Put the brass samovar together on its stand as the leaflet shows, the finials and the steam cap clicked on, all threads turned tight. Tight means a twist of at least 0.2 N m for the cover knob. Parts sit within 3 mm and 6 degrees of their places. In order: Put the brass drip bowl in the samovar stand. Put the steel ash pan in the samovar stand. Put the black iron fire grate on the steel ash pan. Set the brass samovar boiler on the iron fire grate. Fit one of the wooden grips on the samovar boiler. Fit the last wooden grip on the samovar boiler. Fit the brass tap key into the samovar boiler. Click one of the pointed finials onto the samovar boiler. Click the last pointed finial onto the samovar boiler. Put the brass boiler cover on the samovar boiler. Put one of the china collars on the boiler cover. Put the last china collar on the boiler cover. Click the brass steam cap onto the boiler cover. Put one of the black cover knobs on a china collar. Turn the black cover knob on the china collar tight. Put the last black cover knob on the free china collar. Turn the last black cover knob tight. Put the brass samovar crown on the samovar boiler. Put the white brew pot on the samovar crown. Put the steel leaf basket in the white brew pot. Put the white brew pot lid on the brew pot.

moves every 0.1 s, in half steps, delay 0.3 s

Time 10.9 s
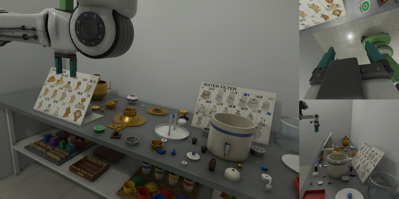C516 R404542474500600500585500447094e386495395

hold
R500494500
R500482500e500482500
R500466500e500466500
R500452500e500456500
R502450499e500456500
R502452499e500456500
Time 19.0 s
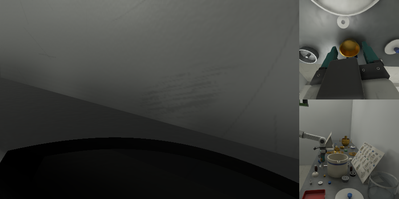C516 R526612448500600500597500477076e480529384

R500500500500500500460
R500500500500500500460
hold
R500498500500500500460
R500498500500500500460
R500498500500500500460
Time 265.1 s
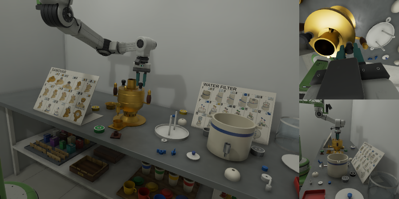C516 R493557517500600500600500491026e430509568

R500498500500508500500
R500498500500546500500
R500498500500588500500e505468511
R499498498500606500500
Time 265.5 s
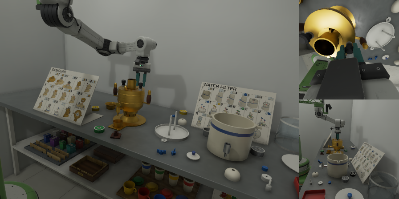C516 R493557517500600500600500490026e430509568

R500498500500610500500
R500498500500612500500e506468508
R500498500500612500500
R499500498500610500500
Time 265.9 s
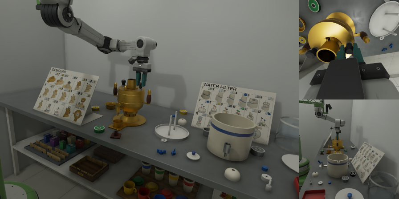C516 R493557517500600500581500442026e430504570

R500500500501610502500e506472505
R500498500501612502500
R500498500500612500500
R498498501500610500500e505474504
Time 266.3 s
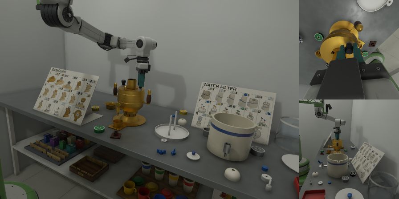C516 R493557517500600500513500401026e431499571

R498498501500610500500
R500498500500612500500
R500498500501612502500e507480500
R500498500501610502500
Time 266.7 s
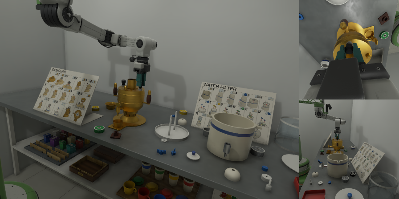C516 R493557517500600500429500429026e432492572

R500500500500610500500e506476501
R500498500500612500500
R500500500500612500500
R500500500500610500500e504484499
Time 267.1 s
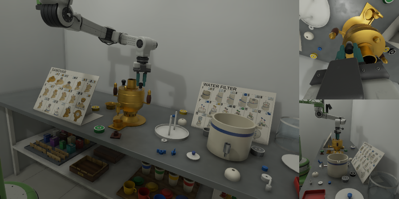C516 R493558517500600500400500503026e433488572

R500500500500610500500
R500500500500612500500
R500500500501612502500e508486497
R500500500501610502500
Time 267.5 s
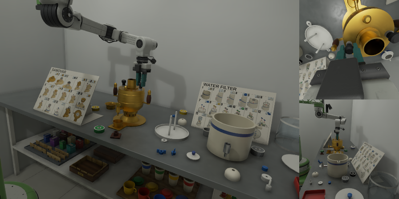C516 R493558517500600500434500575026e434484573

R500500500500604500500e503482501
R499500498500566500500
R501500497500524500500
R500500500500504500500
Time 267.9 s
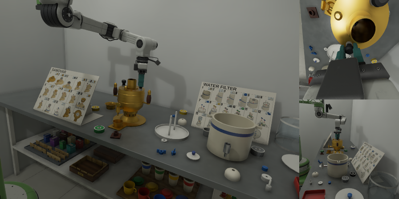C516 R493558517500600500499500600026e435482573

R500500500
R500500500500500500510
R500500500500500500506
hold
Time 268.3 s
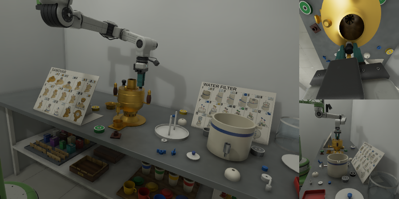C516 R493558517500600500529500596026e435481572

hold
R500498500500492500500
R500498500500454500500
R500498500500414500500
R500500500500394500500e499514498
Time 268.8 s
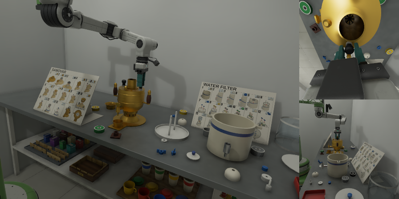C516 R493558517500600500528500596032e435481572

R500500500500390500500
R500500500500388500500e499512498
R499500498500388500500
R501498497502390499500e499514498
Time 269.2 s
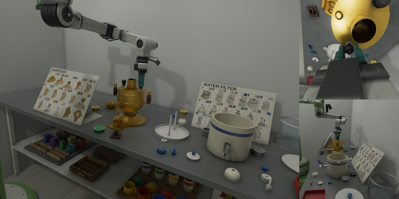C516 R493558517500600500467500594032e434484573

R499498498502390499500
R500500500500390500500e497514499
R500502500500388500500
R500498500500388500500e497514499
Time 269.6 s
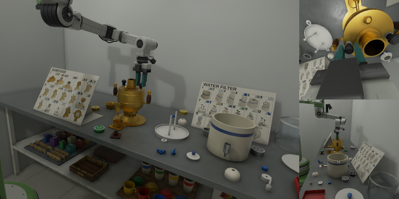C516 R493558517500600500413500550032e434486572

R500498500500390500500
R500500500500390500500
R500500500500388500500e496518498
R500500500500388500500
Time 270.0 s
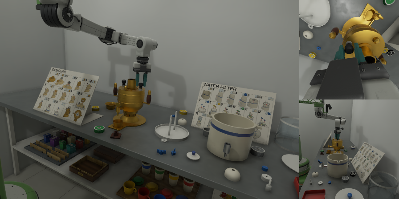C516 R493557517500600500405500470032e433490572

R500500500500390500500
R500500500500390500500
R499498498500390500500e497522495
R500500500500388500500
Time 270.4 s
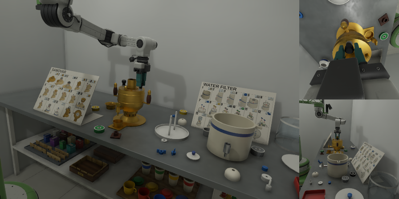C516 R493558517500600500456500410032e432494572

R500500500500388500500
R500500500500390500500e497526492
R499498498500390500500
R499500498500390500500
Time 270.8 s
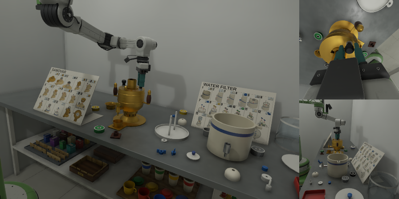C516 R493558517500600500536500407032e431500571

R500500500500396500500e496526491
R500500500500434500500
hold
R500500500500496500500
